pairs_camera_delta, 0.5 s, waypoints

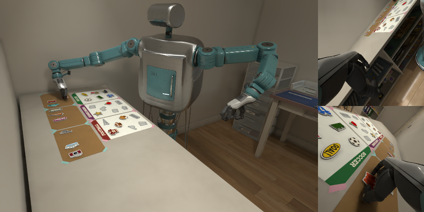R -641 -52 1301, -6 91 41, 58 37 -73, 22, tips 16 20 107, 17 71 108, 6 43 69. L 330 70 875, -7 91 42, 94 -8 32, 28, tips 16 -17 107, 16 -76 107, 6 -44 75. Base. Camera 535, 7 -91 -41

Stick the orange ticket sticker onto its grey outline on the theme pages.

R: position x=+34 y=-5 z=-22 rotation rx=-0.3 ry=+0.9 rz=+1.1 grip=-15 thumb thumb_x=+1 thumb_y=+10 thumb_z=-3 index index_x=+2 index_y=-10 index_z=-4 middle middle_x=+0 middle_y=+0 middle_z=-5 | L: position x=+0 y=+0 z=+0 grip=+1 thumb thumb_x=+0 thumb_y=+0 thumb_z=-1 index index_x=+0 index_y=+0 index_z=+0 middle middle_x=+0 middle_y=+0 middle_z=+0 | base forward=+0 left=+0 turn_left=+0.0
